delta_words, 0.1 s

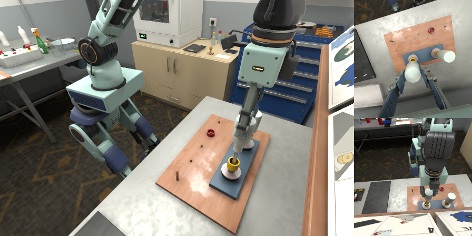R 156 272 312, 0 100 0, 55 0 83, 45. Camera 517, -1 63 78, 100 2 0

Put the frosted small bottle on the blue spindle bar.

R down 3 tipaway 0 close 5
